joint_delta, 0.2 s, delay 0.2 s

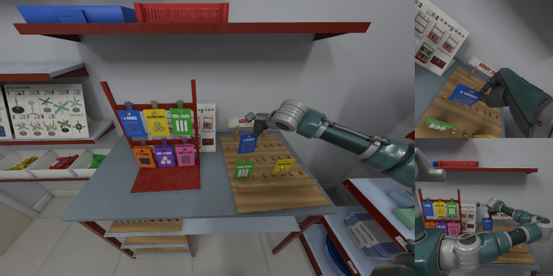R joints 94 72 -87 112 55 -64 57, 586 -305 261, 20 -1 -98, 97 -17 20, 0, tips 15 41 125, 16 54 125, 7 45 64, -10 41 57, -22 42 52. Torso joints 753. Base. Camera 137 -19 627, 77 -12 -62, -16 -99 0

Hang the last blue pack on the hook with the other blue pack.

R533388525564498358626500t501508498i501493498m500499500r500500500l500500500 B500500500
